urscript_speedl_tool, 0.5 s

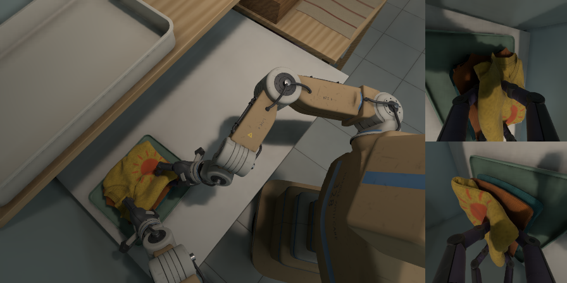R -203 757 175, -80 60 6, 51 73 -45, 12, tips 0 -16 145, 0 12 145. L -278 756 93, -55 68 49, -51 -73 45, 9, tips 0 15 145, 0 -11 145. Base. Camera 826, -6 93 35, 100 6 0

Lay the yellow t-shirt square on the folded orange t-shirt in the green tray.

speedl(in_tool([0.000, -0.013, -0.001, 0.00, 0.00, 0.00]), a=5) # right
rq_move(165) # right
set_thumb([0.000, -0.013, 0.001]) # right
set_index([0.000, 0.031, 0.000]) # right
speedl(in_tool([0.001, 0.014, 0.001, 0.00, 0.00, 0.00]), a=5) # left
rq_move(171) # left
set_thumb([0.000, 0.015, 0.000]) # left
set_index([0.000, -0.025, 0.001]) # left
set_base([0.000, 0.000, 0.000])
